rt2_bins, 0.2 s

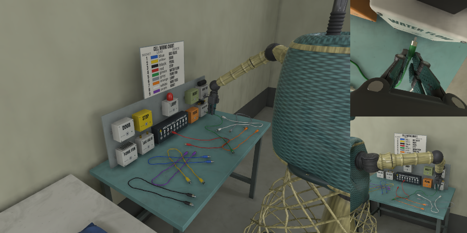R 820 -562 56, 10 1 -99, 0 -100 -1, 14. Base. Camera -26 971 775, 58 -71 -40, -79 -61 -3

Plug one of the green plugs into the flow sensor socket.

0 135 129 128 129 127 126 255 128 128 128
